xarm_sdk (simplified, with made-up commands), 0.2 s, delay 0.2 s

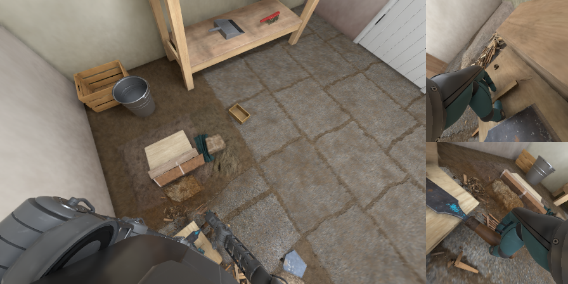R 80 -21 70, -3 -6 -100, 33 94 -7, 24, tips 15 24 125, 21 63 126, 4 63 125, -12 63 121. L -110 -24 69, 15 -8 -99, 39 92 -1, 15, tips 17 -26 106, 17 -67 107, 7 -43 73, -10 -40 65. Base. Camera 211 24 1155, 33 15 -93, 42 -91 0
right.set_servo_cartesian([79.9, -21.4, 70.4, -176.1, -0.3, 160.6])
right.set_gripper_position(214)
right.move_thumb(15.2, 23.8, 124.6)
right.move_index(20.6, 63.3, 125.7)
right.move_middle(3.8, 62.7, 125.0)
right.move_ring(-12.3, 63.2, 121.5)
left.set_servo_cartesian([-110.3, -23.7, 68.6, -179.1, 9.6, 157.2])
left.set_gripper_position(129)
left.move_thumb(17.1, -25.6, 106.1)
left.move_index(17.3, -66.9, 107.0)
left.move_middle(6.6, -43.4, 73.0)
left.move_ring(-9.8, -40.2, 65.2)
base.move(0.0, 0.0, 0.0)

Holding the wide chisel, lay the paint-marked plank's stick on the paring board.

right.set_servo_cartesian([79.6, -21.5, 70.7, -176.1, -0.3, 160.7])
right.set_gripper_position(84)
right.move_thumb(14.2, 30.5, 123.6)
right.move_index(20.3, 58.9, 124.8)
right.move_middle(4.2, 60.8, 124.5)
right.move_ring(-12.5, 61.9, 121.3)
left.set_servo_cartesian([-109.2, -22.6, 125.9, -179.5, 9.9, 157.7])
left.set_gripper_position(105)
left.move_thumb(17.1, -27.2, 106.3)
left.move_index(17.8, -65.2, 107.2)
left.move_middle(6.6, -43.4, 74.2)
left.move_ring(-9.8, -40.3, 65.9)
